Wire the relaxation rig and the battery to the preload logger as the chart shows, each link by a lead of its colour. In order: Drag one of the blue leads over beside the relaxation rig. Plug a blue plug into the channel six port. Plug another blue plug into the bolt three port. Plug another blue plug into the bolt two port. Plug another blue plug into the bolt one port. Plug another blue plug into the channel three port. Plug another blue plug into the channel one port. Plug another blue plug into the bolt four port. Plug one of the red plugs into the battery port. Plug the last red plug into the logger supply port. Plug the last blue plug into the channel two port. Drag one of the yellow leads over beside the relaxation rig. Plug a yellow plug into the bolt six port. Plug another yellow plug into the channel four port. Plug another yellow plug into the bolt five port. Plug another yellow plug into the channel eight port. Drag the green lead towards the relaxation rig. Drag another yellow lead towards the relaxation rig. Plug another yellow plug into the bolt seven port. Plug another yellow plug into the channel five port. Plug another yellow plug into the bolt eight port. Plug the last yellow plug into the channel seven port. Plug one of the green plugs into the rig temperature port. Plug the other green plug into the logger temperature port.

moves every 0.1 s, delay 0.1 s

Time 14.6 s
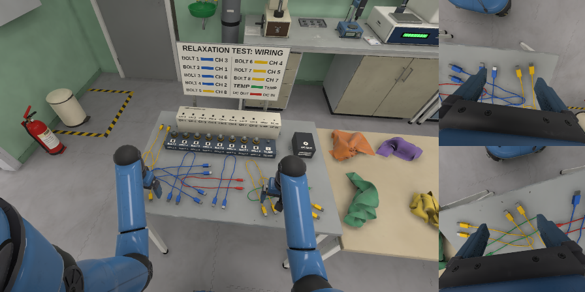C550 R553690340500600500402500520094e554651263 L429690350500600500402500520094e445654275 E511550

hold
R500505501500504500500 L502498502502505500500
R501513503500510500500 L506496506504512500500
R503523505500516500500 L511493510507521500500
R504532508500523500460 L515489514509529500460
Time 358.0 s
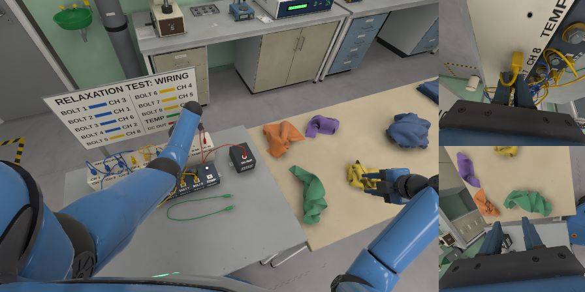C553 R622660331491586551510552415040e577650253 L447695389452586483534500406015e461629322 E515554

L500510499
L500512499
L500514499
hold
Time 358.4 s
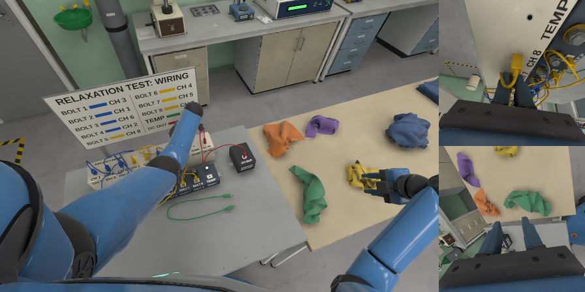C553 R622660331491586551510552415040e577650253 L447696390451586483533501406015e461628323 E515554

L499507499
L499505499
L499502499
L499500499
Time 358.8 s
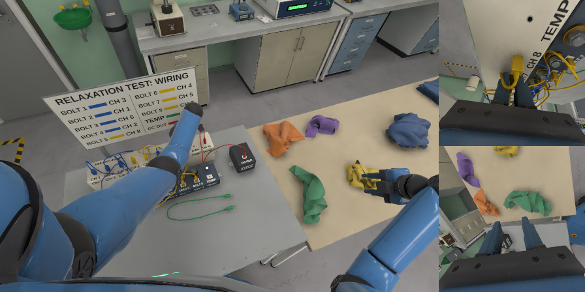C553 R622660331491586551510551415040e577650253 L447696389452586483534500406015e461628322 E515554

L499499499
hold
hold
L500499500499500500513
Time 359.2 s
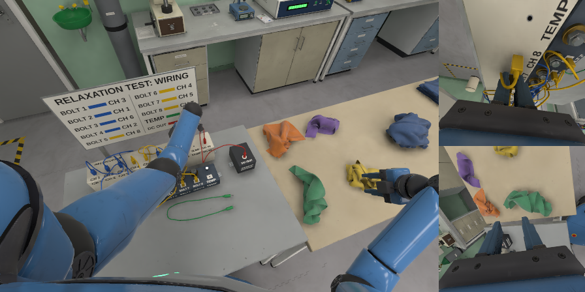C554 R622660330491586551510551415040e577650252 L447696388453587483533500406015e461629321 E515554

L501500500
hold
hold
hold
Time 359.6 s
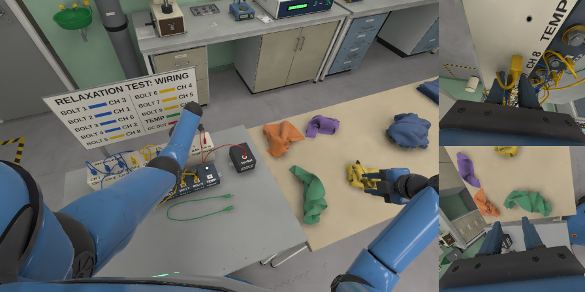C554 R622660330491586551510551415040e577650252 L447696389453586482533499406027e461628322 E515554

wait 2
L505488503
L511474505
L519463507503502496500
L525459506507503490508
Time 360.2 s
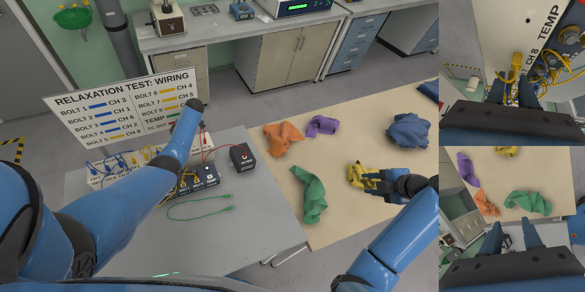C554 R622660330491586551510551415040e577650252 L450691390453587482534499406028e463628322 E515554

L529462503512505483500
L532470498514508477500
L537482485513509472500
L542493473509510468500
